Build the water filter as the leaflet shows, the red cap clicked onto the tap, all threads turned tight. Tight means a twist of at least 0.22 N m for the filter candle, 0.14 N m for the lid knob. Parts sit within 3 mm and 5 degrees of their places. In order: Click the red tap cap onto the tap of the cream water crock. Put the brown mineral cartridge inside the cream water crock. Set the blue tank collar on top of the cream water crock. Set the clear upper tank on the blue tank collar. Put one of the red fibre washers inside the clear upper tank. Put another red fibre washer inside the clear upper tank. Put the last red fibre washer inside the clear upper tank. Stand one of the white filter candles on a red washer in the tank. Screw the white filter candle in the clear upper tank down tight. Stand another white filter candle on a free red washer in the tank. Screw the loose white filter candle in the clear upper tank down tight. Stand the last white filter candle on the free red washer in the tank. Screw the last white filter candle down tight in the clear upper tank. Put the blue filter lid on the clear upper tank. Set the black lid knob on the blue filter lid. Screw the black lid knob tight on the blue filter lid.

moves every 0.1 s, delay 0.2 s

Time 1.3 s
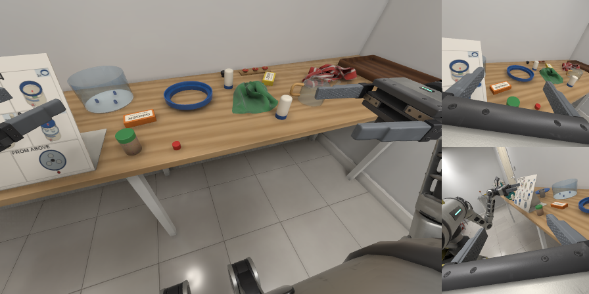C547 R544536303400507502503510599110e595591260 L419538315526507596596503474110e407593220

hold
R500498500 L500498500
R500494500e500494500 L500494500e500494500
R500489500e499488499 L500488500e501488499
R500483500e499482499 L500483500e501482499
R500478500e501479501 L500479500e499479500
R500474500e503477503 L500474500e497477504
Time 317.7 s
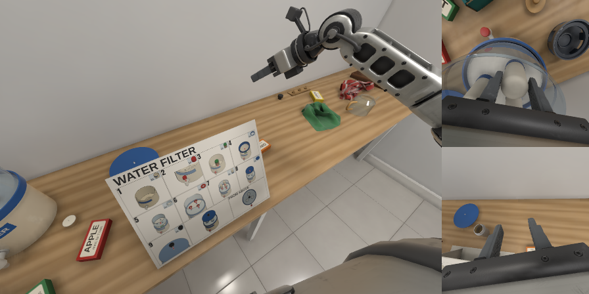C547 R530555377445565553569500572047e606544298 L329591287500600500400500509047e375544232

hold
hold
hold
L500500500500500500460
L500500500500500500460
L500500500500500500460
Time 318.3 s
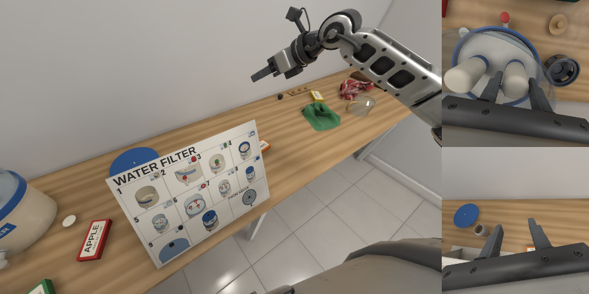C547 R530555377445565553569500572047e606544298 L329592287500600500408500460047e376545233

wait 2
L500500500500500500460
L500500500500500500490
L500500500500500500490
L500500500500513500490
L500500500500535500500
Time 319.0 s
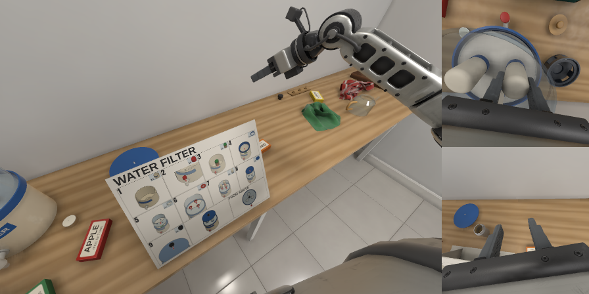C547 R530555377445565553569500572047e606544298 L329592287500600500408500460041e376545233

L500500500500550500500
L500500500500554500500
L500500500500555500500
L499500500500555500500
L499500500500555500500
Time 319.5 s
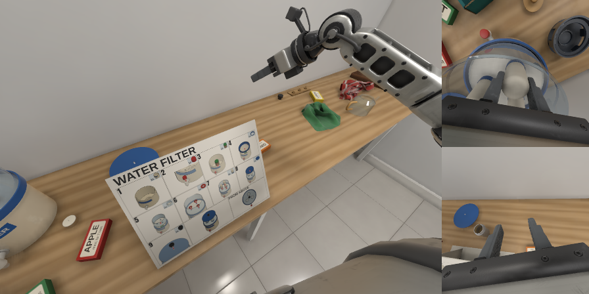C547 R530555377445565553569500572047e606544298 L329592287500600500403500524041e375544232

L500500500500555500500
L500500500500555500500
L500500500500555500500
L500500500500555500500
L500500500500556500500
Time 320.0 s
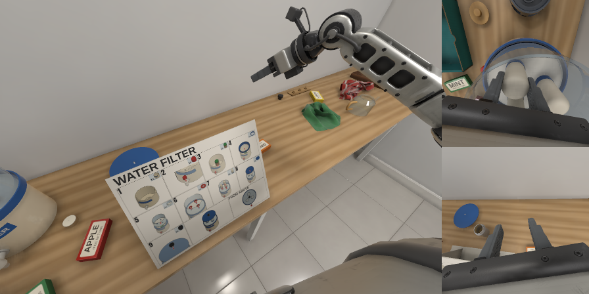C547 R530555377445565553569500572047e606544298 L329592287500600500482500598041e375543232

L500500501500556500500
L500500501500555500500
L500500501500555500500
L500500501500555500500
L500500500500555500500
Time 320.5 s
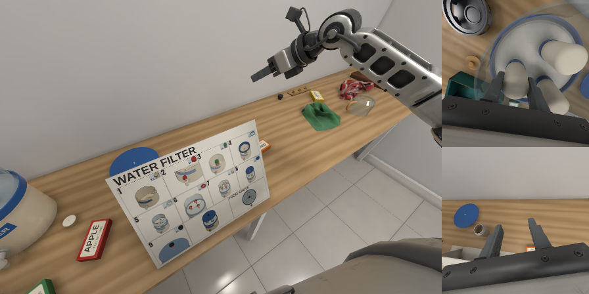C547 R530555377445565553569500572047e606544298 L329592287500600500576500565041e375542231

L500500500500556500500
L500500501500556500500
L501500501500555500500
L501500501500555500500
L501500501500555500500
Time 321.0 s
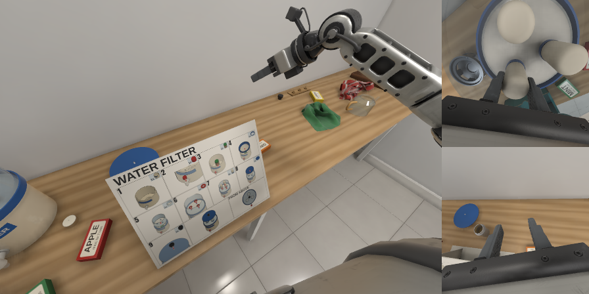C547 R530555377445565553569500572047e606544298 L329592287500600500597500477041e375541231

L501500501500555500500
L501500500500556500500
L501500500500556500500
L501500500500555500500
L500500501500555500500
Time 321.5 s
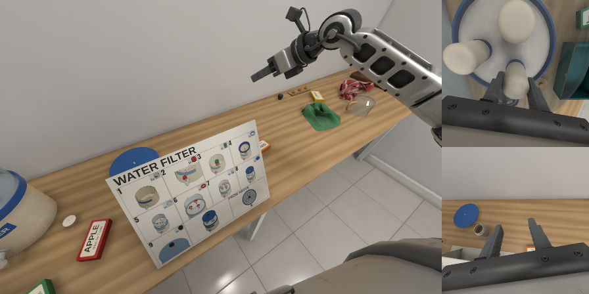C547 R530555377445565553569500572047e606544298 L329592287500600500519500402041e374540231

L500500500500555500500
L500500500500543500500
L500500500500521500500
hold
hold
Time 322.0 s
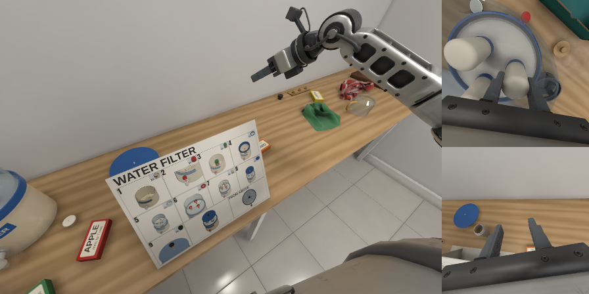C547 R530555377445565553569500572047e606544298 L329592287500600500435500424041e374540231

L500500500500500500510
L500500500500500500506
hold
hold
L500500500500496500500
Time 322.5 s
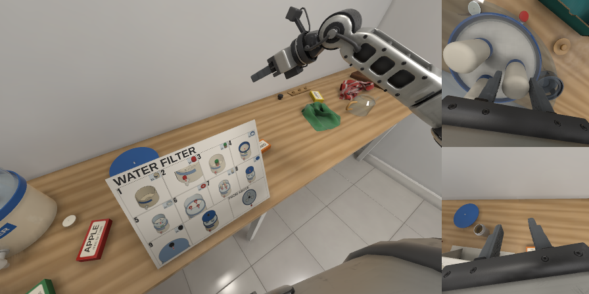C547 R530555377445565553569500572047e606544298 L329592287500600500434500425047e374540231

L500500500500477500500
L500500500500456500500
L500500500500446500500
L500500500500445500500
L500500500500445500500
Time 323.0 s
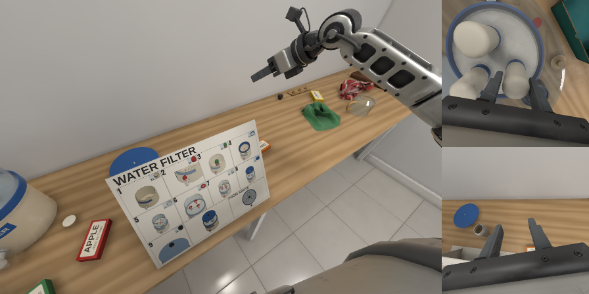C547 R530555377445565553569500572047e606544298 L329592287500600500473500404047e374540231

L500500500500445500500
L500500500500445500500
L500500500500445500500
L500500500500445500500
L500500500500445500500
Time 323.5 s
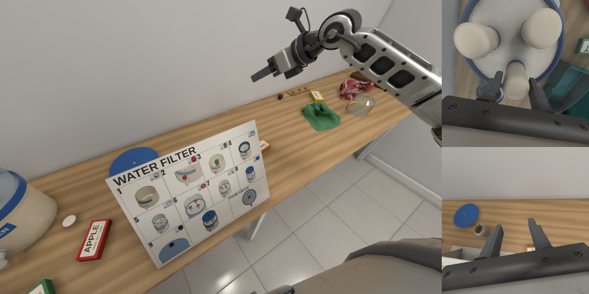C547 R530555377445565553569500572047e606544298 L329592287500600500569500428047e374541231

L500500500500445500500
L500500500500445500500
L500500500500445500500
L500500500500445500500
L500500500500445500500
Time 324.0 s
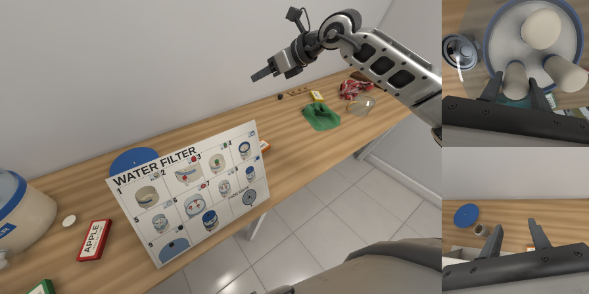C547 R530555377445565553569500572047e606544298 L329592287500600500597500523047e375541232

L501500500500445500500
L501500500500445500500
L500500500499445500500
L499500500499445500500
L500500500500444500500
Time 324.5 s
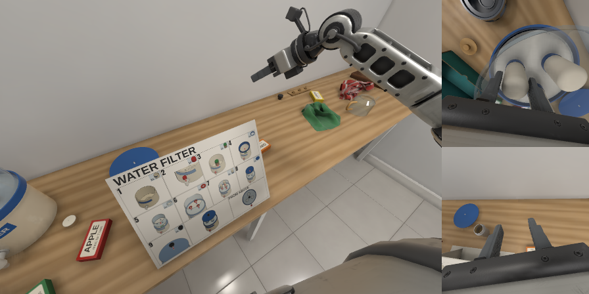C547 R530555377445565553569500572047e606544298 L329592287500600500539500592047e375542231

L500500500500444500500
L500500500500445500500
L500500500500445500500
L500500500500445500500e501505501
L500500500500445500500
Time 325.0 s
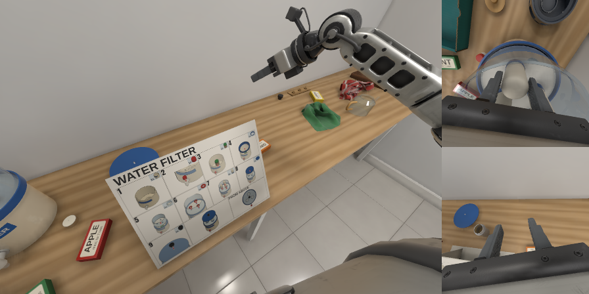C547 R530555377445565553569500572047e606544298 L329592287500600500432500573047e375543232

L500500500499445500500
L500500500500445500500
L500500500500449500500
L500500500500468500500
hold
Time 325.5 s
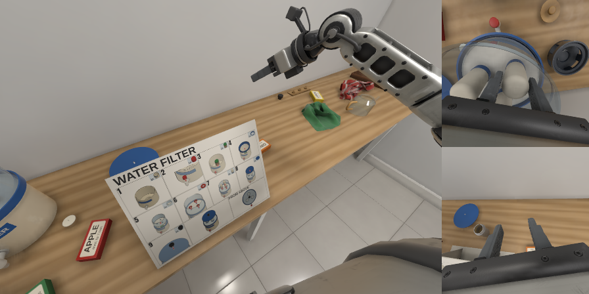C547 R530555377445565553569500572047e606544298 L329592287500600500402500479047e375545233

L500500500500498500500
hold
hold
L500500500500501500460
L500500500500501500460
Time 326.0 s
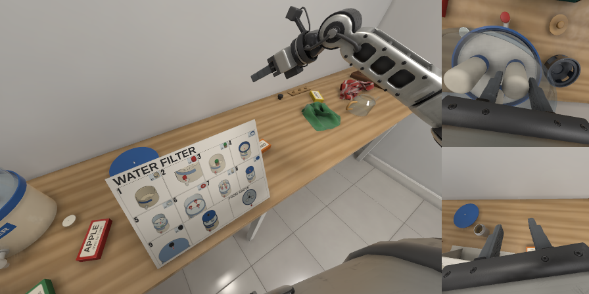C547 R530555377445565553569500572047e606544298 L329592287500600500408500460047e376545233

L500500500500500500490
L500500500500500500490
L500500500500504500490
L500500500500522500500
L500500500500541500500
L500500500500550500500
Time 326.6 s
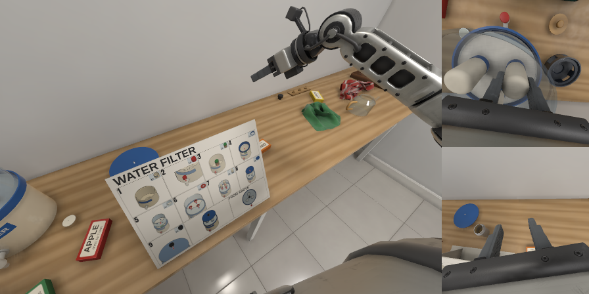C547 R530555377445565553569500572047e606544298 L329592287500600500407500463041e376545233

L500500500500552500500
L500500500500553500500
L500500500500553500500
L499500500500552500500
L499500500500552500500
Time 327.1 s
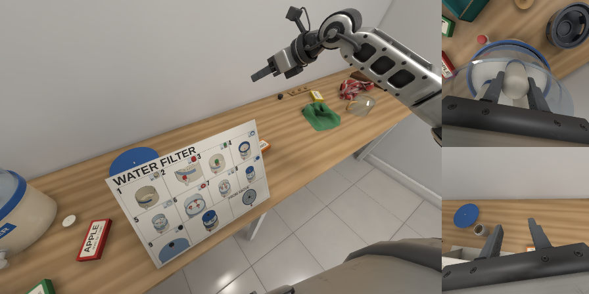C547 R530555377445565553569500572047e606544298 L329592287500600500413500549041e375544232

L500500500500553500500
L500500500500553500500
L500500500500552500500
L500500500500552500500
L500500500500553500500
